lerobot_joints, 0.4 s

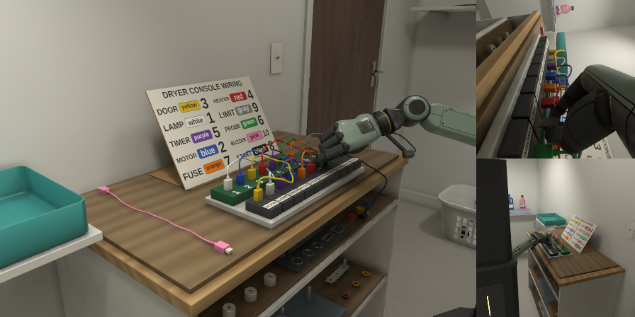R joints 64 1 105 29 -41 -81, 397 -513 932, 12 -76 -64, 96 -7 26, 2, tips 17 41 148, 21 71 150, 8 54 76, -13 51 67. Torso joints 697. Base. Camera 1303 -68 1267, -74 -59 -32, -63 78 0
{"j1.pos": 64.0, "j2.pos": 0.6, "j3.pos": 104.9, "j4.pos": 29.1, "j5.pos": -41.1, "j6.pos": -80.6, "grip.pos": 2, "thumb_x.pos": 17.1, "thumb_y.pos": 41.0, "thumb_z.pos": 148.1, "index_x.pos": 21.3, "index_y.pos": 71.0, "index_z.pos": 149.8, "middle_x.pos": 8.4, "middle_y.pos": 53.9, "middle_z.pos": 76.1, "ring_x.pos": -13.5, "ring_y.pos": 51.3, "ring_z.pos": 67.0, "t1.pos": 697.0, "forward.pos": 0.0, "left.pos": 0.0, "turn_left.pos": 0.0}

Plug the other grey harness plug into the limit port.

{"j1.pos": 64.0, "j2.pos": 0.1, "j3.pos": 103.9, "j4.pos": 30.8, "j5.pos": -39.2, "j6.pos": -82.0, "grip.pos": 0, "thumb_x.pos": 23.5, "thumb_y.pos": 74.0, "thumb_z.pos": 134.1, "index_x.pos": 27.5, "index_y.pos": 39.0, "index_z.pos": 135.0, "middle_x.pos": 8.4, "middle_y.pos": 54.0, "middle_z.pos": 76.0, "ring_x.pos": -13.4, "ring_y.pos": 51.3, "ring_z.pos": 67.0, "t1.pos": 696.8, "forward.pos": 0.0, "left.pos": 0.0, "turn_left.pos": 0.0}
